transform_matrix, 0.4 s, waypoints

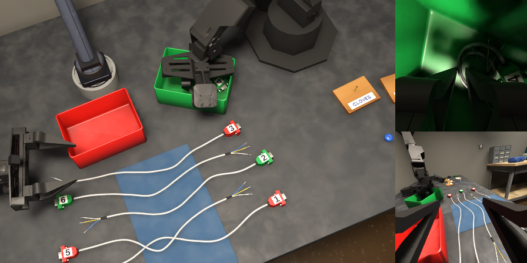R 242 -95 942, 25 96 -12, 96 -26 -5, 66. L 114 193 817, -5 -17 -98, 26 95 -18, 13. Camera 642 39 1772, -40 12 -91, 37 93 -4
right matrix: 0.078 0.964 0.254 0.242 0.099 -0.261 0.960 -0.095 0.992 -0.050 -0.116 0.942; gripper: 0.066
left matrix: -0.963 0.264 -0.053 0.114 0.269 0.948 -0.170 0.193 0.005 -0.178 -0.984 0.817; gripper: 0.013

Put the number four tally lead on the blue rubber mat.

right matrix: 0.080 0.964 0.254 0.242 0.099 -0.261 0.960 -0.095 0.992 -0.052 -0.116 0.942
left matrix: -0.963 0.264 -0.053 0.114 0.269 0.948 -0.170 0.192 0.005 -0.178 -0.984 0.817; gripper: 0.000
